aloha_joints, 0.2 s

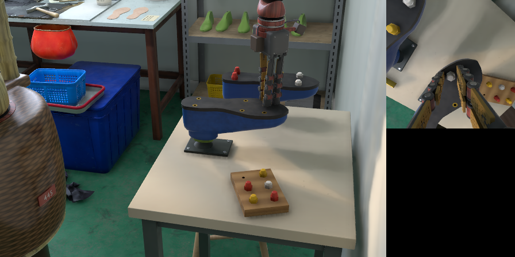R joints -36 40 15 73 0 52 169, 606 414 157, 0 -1 -100, 74 -68 0, 25. Torso joints 261. Camera 907 -718 697, -36 80 -48, 92 40 -3
[-0.625, 0.696, 0.262, 1.269, -0.006, 0.912, 2.942, 0.19, 0.261]

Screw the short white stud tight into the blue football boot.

[-0.621, 0.690, 0.268, 1.275, 0.002, 0.901, 2.638, 0.19, 0.261]
